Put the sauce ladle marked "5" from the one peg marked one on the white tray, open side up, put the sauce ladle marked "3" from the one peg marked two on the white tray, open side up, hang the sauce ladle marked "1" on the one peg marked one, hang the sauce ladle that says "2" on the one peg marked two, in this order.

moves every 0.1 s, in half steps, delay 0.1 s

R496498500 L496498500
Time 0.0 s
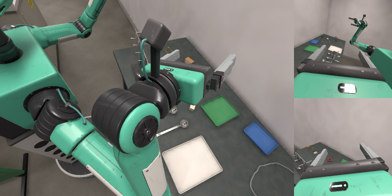C556 R535543313568508573568457441110e516623240 L481564437548507412413490452110e397633477

B498503498
B494510493
B489521486
B484531480
B479541474
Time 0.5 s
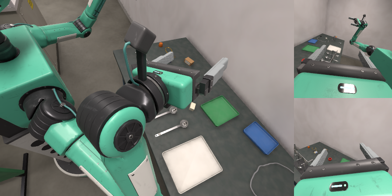C556 R529543310570508571567457439110e509622238 L478564436545508411412489454110e396633479

B475548468
B473554464
B471557462
B470559462
B470558462
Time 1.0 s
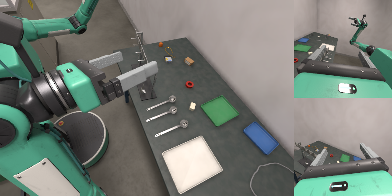C556 R496543305578508562559457431110e470622236 L461564437534507406407489466110e386633488

B472556463
B474551466
B478544471
B481536476
B486526483
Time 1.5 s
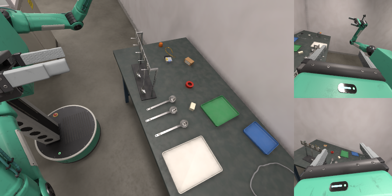C556 R464543305585508551549457425110e428623239 L446564439522507403403490478110e378633500

B491515490
hold
hold
hold
hold
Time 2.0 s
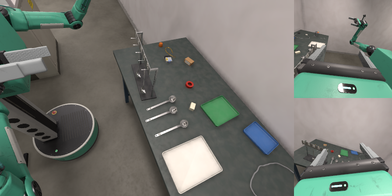C556 R458543304587508549548457423110e417623240 L443565439519507402403489480110e375633503

hold
hold
hold
hold
hold
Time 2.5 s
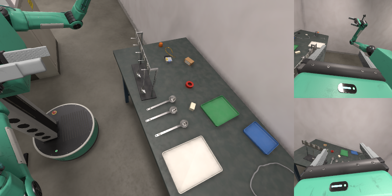C556 R457543304587508549548457423110e417623240 L443564439519507402403489480110e375633503

hold
R500510516501502502497
R507522535501504506491
R513536555502506511500
R515546565503506512484
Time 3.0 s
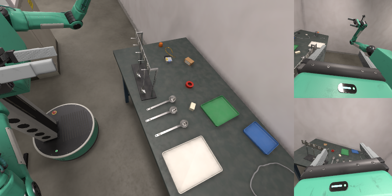C556 R459547309587511548547459422110e417622240 L443564439519507402403489480110e375633503

R517556578503508514500
R521560585503508514477e476440474
R519556577503508514500e507456496
R515550565503506514500e548490532
R516548564503506512493e577514562
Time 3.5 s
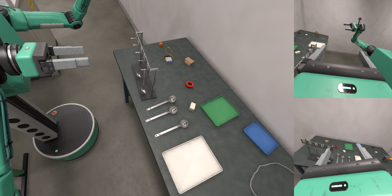C556 R465562329589521541546468417087e414612236 L442564439519507402403489480110e375633503

R520556576503508514500
R521562585504508516493
R520564590504508516500
R520564590503510517493
R521564589503510517500
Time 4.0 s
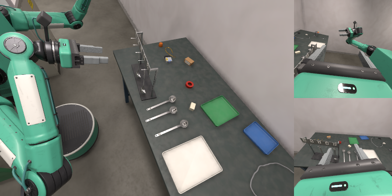C556 R471578350588532536543477413066e435618257 L443564439519507402403489480110e375633503

R521564589503510517493e550514587
R520566588504510516500e537498569
R520564588504510516493e532484560
R521564585504508516500e527482558
R522566587505508518493e525480559
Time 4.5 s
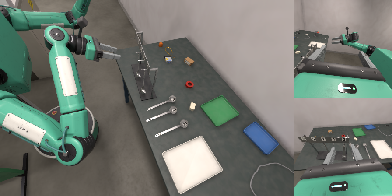C556 R477596374585544528538486408052e448619279 L443564439519507402403489480110e375633503

R520568588504508519500e525478559
R520566588504508519492e523488568
R522564587505510518500e520492571
R522562582504510516495e516500576
R519556574503508514500
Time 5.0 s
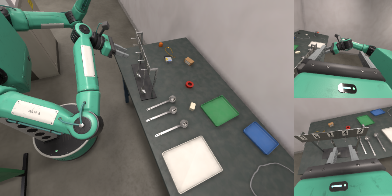C556 R484616399579557522529495405032e456615301 L443564440519507402403489480110e375633503

R515546563505506513500e507510556
R511534547503504510500e504502544
R506522531501502506500
R502510515502500503500
R499502503501500502497
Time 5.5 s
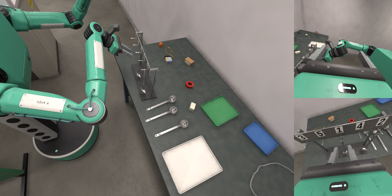C556 R487625411575563520526499403032e457616311 L443564440519507402403489480110e375633503

hold
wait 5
R496496498
hold
hold
R502498499
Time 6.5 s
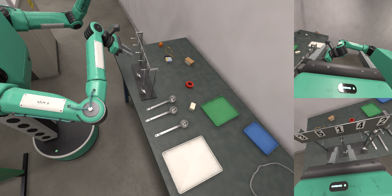C556 R487625411575563520526500403029e457617311 L443564440519507402403489480110e375633503

R514500504502500499500
R527502507502500499497
R535504510
R538504510
R534502508
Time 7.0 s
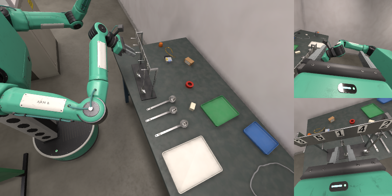C556 R493626412575563520526500403026e457617312 L443564440519507402403489480110e375633503

R526498506
R514496504
hold
hold
R498498497500500500474
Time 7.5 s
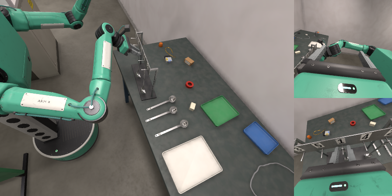C556 R499626414575563520526500403026e457617313 L443564440519507402403489480110e375633503

hold
hold
hold
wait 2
R481496495
R464492489
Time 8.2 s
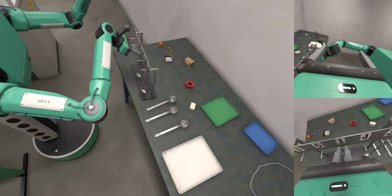C556 R499626414575563520526500403012e457617313 L443564440519507402403489480110e375633503

R452490481
R453488474
R468486452
R488486426
R501484405501502502500
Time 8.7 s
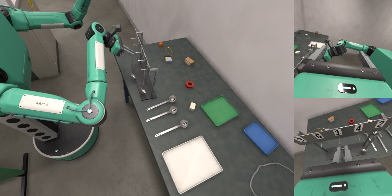C556 R489624408575563520526500403012e456617308 L443564440519507402403489480110e375633503

R506482393
R505482389500502500500e473488396
R510482388500504500500
R517484393499504498500
R527490399
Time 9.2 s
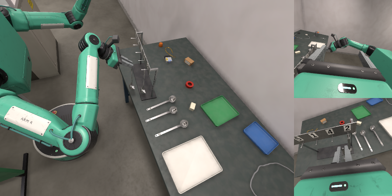C556 R491620380575563519524501403012e450615281 L443564439519507402403489480110e375633503

R540496405500502493500
R551500408501502490500
R561504414502502487500e450498429
R569508419502502487500e454498439
R574512420503502485500e456498447
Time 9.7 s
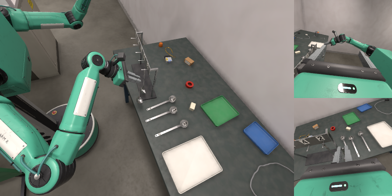C556 R503620355579558518523500403012e437614258 L443564439519507402403489480110e375633503

R578512423503502485500
R579510425503500485500
R579512425503500485500
R578512423504502484500
R578512423504502484500
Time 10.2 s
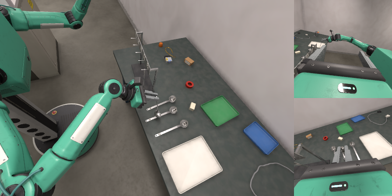C556 R527624332587545519522500402012e425614245 L443564439519507402403489480110e375633503

R576510424503502485500
R579510425503502485500
R579510425504502484500e505506504
R577512426502502483500e509506508
R577510426502502483500
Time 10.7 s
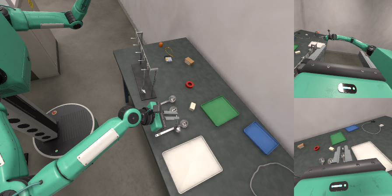C556 R547628313592533519520501402012e423615244 L443564439519507402403489480110e375633503

R577510426503502485500
R577512426504502484500
R575512429504502484500
R566512439504502486500
R554510450501502490500
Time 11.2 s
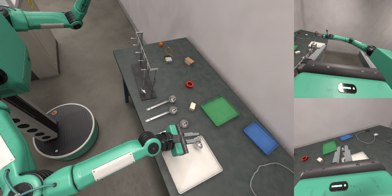C556 R568632293596519519519500402012e428619249 L443564439519507402403489480110e375633503

R535516473501502495500
R515522494
R505518504
hold
hold
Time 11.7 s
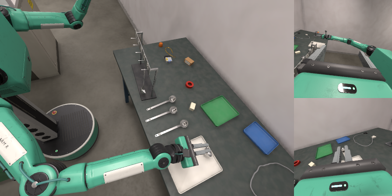C556 R577637285597514518519501402012e433622255 L443564439519507402403489480110e375633503

R494496501499500498500
hold
hold
hold
hold
R496494505
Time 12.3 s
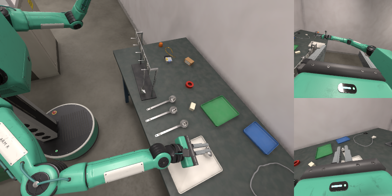C556 R577637285597514518519500402012e432623255 L443564439519507402403489480110e375633503

hold
R496494505
hold
hold
R495504503502500499506e503518510
R492514502e499530510
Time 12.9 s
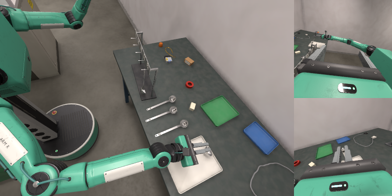C556 R577636286597514518519500402012e432623255 L443564439519507402403489480110e375633503

R487522501499500498500
R481520499
R476516498
R467514496500500500500e481530490
R458520494500500507500e475518480
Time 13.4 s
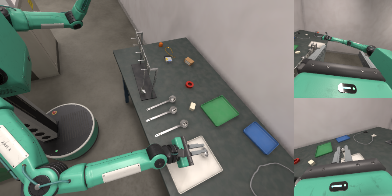C556 R573642286597514518519500402012e428632253 L443564439519507402403489480110e375633503

R449530492497500515500e470496469
R439542491495500524500e467474459
R432554490495500528500e466464457
R435568491495500531500e474466467
R442578492494500534500e485470478
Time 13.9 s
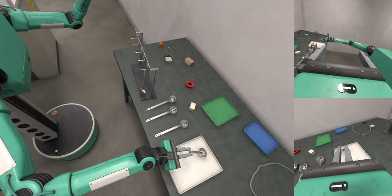C556 R560652283594529517518501402012e420628244 L443564439519507402403489480110e375633503

R453586495492500534500
R466588497494498534500
R478586499496498533500
R488578500495500528500
R492564502495500524500
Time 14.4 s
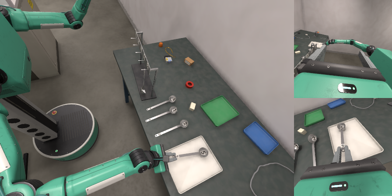C556 R550675281581556516519501402012e419625242 L443564439519507402403489480110e375633503

R495550503497500518500
R496526500497500511500
R496514500497500506518
hold
R498498501
